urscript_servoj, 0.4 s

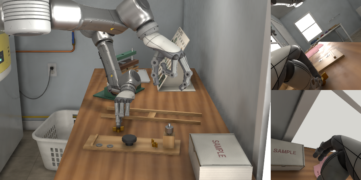R joints 91 69 -86 111 63 -81 97, 703 -297 301, 0 0 -100, 86 -51 0, 66, tips 12 10 134, 26 92 136, 7 92 135, -11 44 71. L joints 69 50 -112 91 18 37 39, 540 50 28, -7 -50 -86, 11 85 -51, 0, tips 17 -44 134, 19 -55 136, 7 -47 76, -11 -44 68. Torso joints 732. Base. Camera 602 -1417 639, 0 95 -31, 100 0 0
servoj([1.5806, 1.1998, -1.5093, 1.9428, 1.0937, -1.4108, 1.6892]) # right
rq_move(93) # right
set_thumb([0.012, 0.010, 0.134]) # right
set_index([0.026, 0.092, 0.136]) # right
set_middle([0.007, 0.092, 0.135]) # right
set_ring([-0.011, 0.044, 0.071]) # right
servoj([1.2063, 0.8658, -1.9604, 1.5958, 0.3072, 0.6461, 0.6869]) # left
rq_move(255) # left
set_thumb([0.017, -0.044, 0.134]) # left
set_index([0.019, -0.055, 0.136]) # left
set_middle([0.007, -0.047, 0.076]) # left
set_ring([-0.011, -0.044, 0.068]) # left
set_torso([0.732])
set_base([0.000, 0.000, 0.0000])

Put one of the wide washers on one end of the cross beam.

rq_move(92) # right
servoj([1.2779, 0.9060, -1.9746, 1.6728, 0.2866, 0.5935, 0.7446]) # left
set_thumb([0.018, -0.056, 0.130]) # left
set_index([0.020, -0.043, 0.131]) # left
set_middle([0.007, -0.047, 0.070]) # left
set_ring([-0.011, -0.045, 0.063]) # left
set_base([0.000, 0.000, -0.0002])
